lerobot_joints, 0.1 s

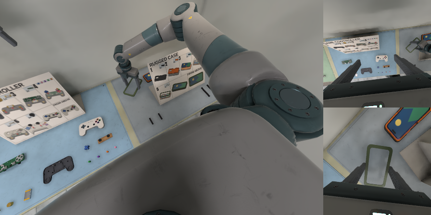R joints 86 22 -114 84 -91 64 -67, 648 -115 61, 0 0 -100, -77 -64 0, 87. L joints 100 34 -72 72 91 -115 40, 697 284 469, 0 0 -100, 0 -100 0, 128. Torso joints 797. Base. Head -32 63. Camera 111 -32 699, 38 -24 -89, -52 -85 0
{"right_j1.pos": 86.2, "right_j2.pos": 22.0, "right_j3.pos": -114.1, "right_j4.pos": 84.1, "right_j5.pos": -91.1, "right_j6.pos": 64.0, "right_j7.pos": -66.8, "right_grip.pos": 68, "left_j1.pos": 100.5, "left_j2.pos": 33.9, "left_j3.pos": -72.3, "left_j4.pos": 72.1, "left_j5.pos": 91.2, "left_j6.pos": -114.9, "left_j7.pos": 39.7, "left_grip.pos": 100, "t1.pos": 796.8, "forward.pos": 0.0, "left.pos": 0.0, "turn_left.pos": 0.0, "pan.pos": -31.5, "tilt.pos": 63.1}

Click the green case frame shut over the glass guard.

{"right_j1.pos": 85.3, "right_j2.pos": 22.3, "right_j3.pos": -113.5, "right_j4.pos": 79.5, "right_j5.pos": -90.4, "right_j6.pos": 63.9, "right_j7.pos": -60.1, "right_grip.pos": 61, "left_j1.pos": 100.1, "left_j2.pos": 34.1, "left_j3.pos": -72.3, "left_j4.pos": 72.5, "left_j5.pos": 91.2, "left_j6.pos": -114.6, "left_j7.pos": 39.9, "left_grip.pos": 100, "t1.pos": 800.8, "forward.pos": 0.0, "left.pos": 0.1, "turn_left.pos": 0.0, "pan.pos": -31.5, "tilt.pos": 63.0}
